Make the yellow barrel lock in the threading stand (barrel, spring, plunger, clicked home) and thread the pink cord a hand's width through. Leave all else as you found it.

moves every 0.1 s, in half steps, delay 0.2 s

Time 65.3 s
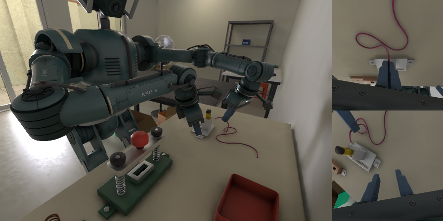C524 R529570372534588533517529406036e446533317 L560572395476593529424500435003e540517446

L497496503503490506500
L496496504506482508500
L493494505509478511500
L493494505512476511500
L494494503510476509500
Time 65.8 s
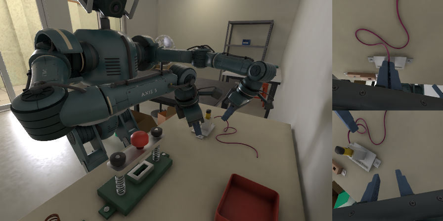C524 R529570372534588533517529406036e446533317 L559571396467590529432499427003e539518444

L496494502506482508500
L497496503503488506500
hold
hold
hold
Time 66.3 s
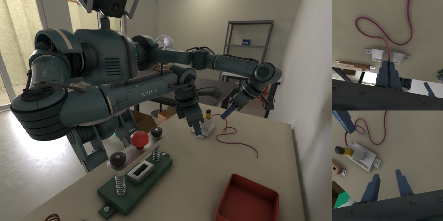C524 R529570372534588533517529406036e446533317 L558570396457586528443499418003e537519441

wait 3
L496498502e506490505
L490496505
L489498506
L489504506
L492510503
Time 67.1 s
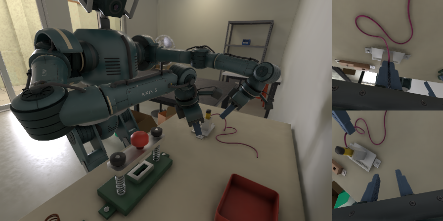C524 R529570372534588533517529406036e446533317 L557570397458586529443499418003e539517444

L494516503
L496518502
L499516501
L500510500
hold
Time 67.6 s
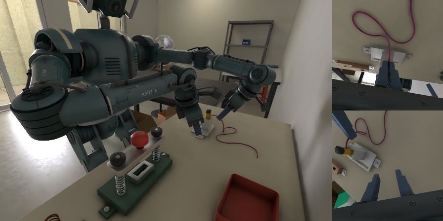C524 R529570372534588533517529406036e446533317 L555573398458586528443499418003e540519446

hold
hold
R503502511499504499500 L496500502
R505502524494512497500 L493498505500500497500
R508500542490518496500 L492498506
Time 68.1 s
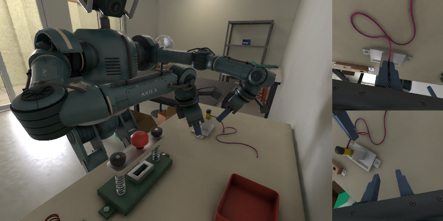C524 R529570373535588532516528405036e446533317 L555574398458586528443499418003e540520447

R510500555486524495500 L492498506
R513500563484528494500e555482534 L492500506499500499500
R514500564484530494500 L492500506
R513500566484532494500 L492498506499500499500
R512500567485532492500 L492498506500500497500
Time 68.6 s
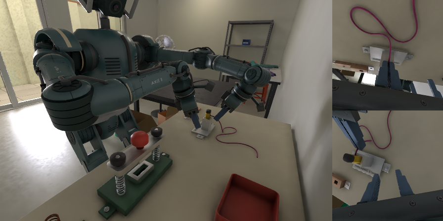C524 R532570387543589512495516401036e459530325 L553574400459587528443500418003e542519451

R512500567484532491500 L492500506
R513500563484530494500 L492500503499500499500
R512500555486526495500 L493500505499498499500
R510500542488522495500 L493498505
R511504524493514496500
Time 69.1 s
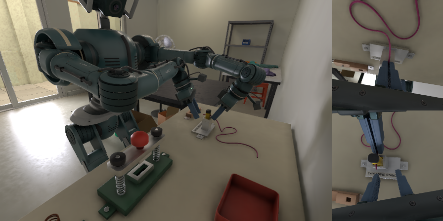C524 R535571404549586486468503405036e476529345 L550574401461588527444500417003e544519455

R517506508
R520508496 L500500500
R518508492500500500500
hold
hold
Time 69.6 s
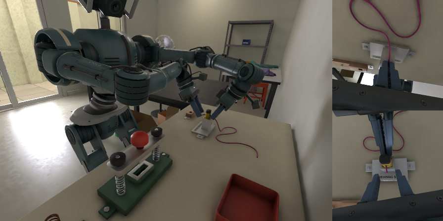C524 R539572407549585480462500407036e479529351 L550573401461588527444500417003e544519456

R500500500
hold
R501502499500500500484
R506508497
R508512494
R506510497
hold
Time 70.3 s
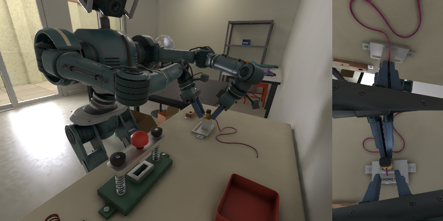C524 R541573406549585480462500407022e479530351 L550573401461588527444500417003e544519456

R503504500500500500486
hold
hold
hold
hold
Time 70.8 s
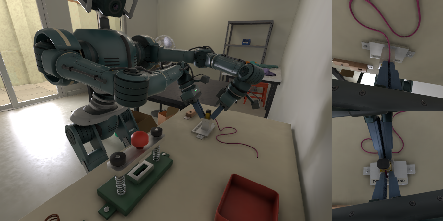C524 R541574405549585479462500408003e479530351 L550573401461588527444500417003e544519456

hold
L500500500499500499513
hold
L501500501500500500500
L503502500
R497504506503500503500 L504496498
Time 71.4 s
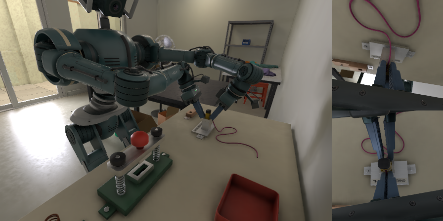C524 R541574405549585479462499408003e479530351 L549573401461588526444500417016e544518456

R485504513503500506500e501494501 L508482494
R474504517505500510500e500498500 L512470492
R467504519505500510500 L514462494499500499500
R461508522505500513500 L515456498495500493514
R459512525506498514500 L517448505491498483500
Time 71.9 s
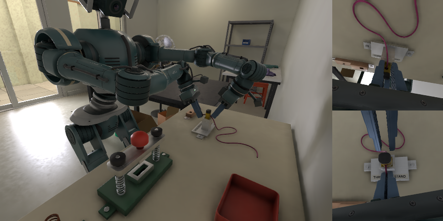C524 R538575408545587481462500408003e479529351 L551570400461588527444500417016e544517455

R456516528508500515500 L516444509486496479500
R455520526506500517500 L516446512485496478500
R460518523505500515500 L513454509488496481500e506464541
R468516517503500511500 L510468507492498488500
R479510511503500506517 L506482503495498493500
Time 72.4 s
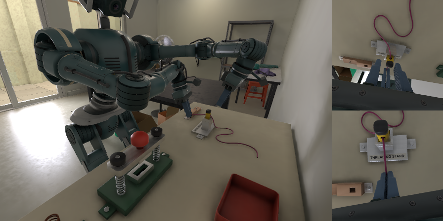C524 R527578414534593486462500407003e479534353 L556556401474595517446500416030e545509462

hold
hold
L500500500
hold
hold
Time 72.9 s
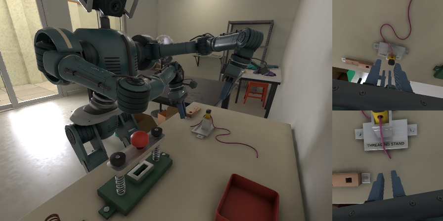C524 R522581417529595488462500407020e479536354 L557552402480597513447500415030e546505466

hold
hold
R494482500
R489462503500502503500
R487444505503506506500e510462504
R489434506506512511530e513436501
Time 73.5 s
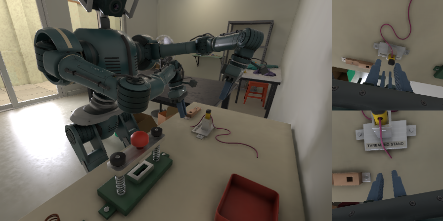C524 R521577417528595488462500408020e479534354 L557552402480597513447500415030e546505466

R492426503506518517500e513418504
R494424503509520519500e510418507
R496440504508516515500e503434506
R497460503505512510500e500452503
R500480500503506506500e500472503
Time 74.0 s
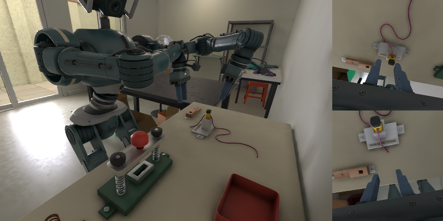C524 R519560418515598492450500414042e481519354 L557552402480597513447500415030e546505466

hold
hold
hold
hold
hold
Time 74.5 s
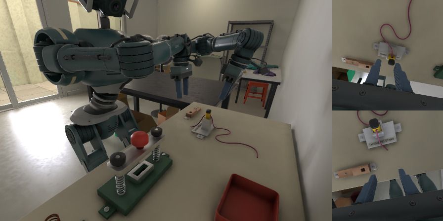C524 R519556418511599493447500415050e481512355 L557552402480597513447500415030e546505466

hold
hold
hold
hold
hold
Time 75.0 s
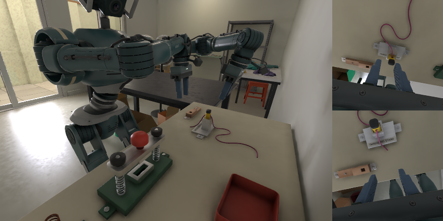C524 R519556418512599493447500415050e481512355 L557552402480597513447500415030e546505466

done
